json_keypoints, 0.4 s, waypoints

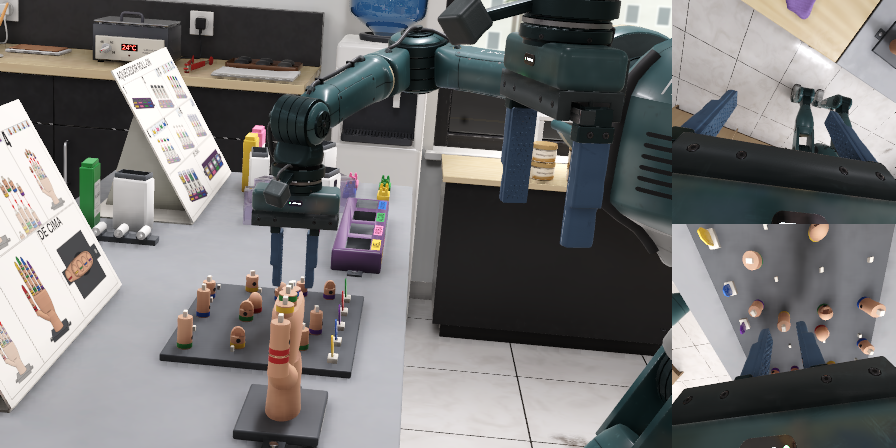R 458 -254 77, -1 0 -100, 97 -23 -1, 31. L 379 340 332, 0 0 -100, 0 -100 0, 110. Base. Camera 684 1033 512, -20 -94 -27, -98 19 7
{"right": {"points": [459.4, -254.3, 197.0, 433.0, -248.3, 77.3, 482.9, -260.4, 76.7]}, "left": {"points": [379.1, 340.1, 452.0, 379.3, 274.9, 332.1, 379.1, 404.9, 331.9]}, "base": [0.0, 0.0, 0.000]}

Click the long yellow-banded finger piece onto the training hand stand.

{"right": {"points": [458.8, -255.8, 189.4, 432.4, -249.8, 69.7, 482.2, -262.1, 69.1]}, "left": {"points": [379.2, 340.2, 451.9, 379.4, 275.1, 331.9, 379.2, 405.1, 331.8]}}
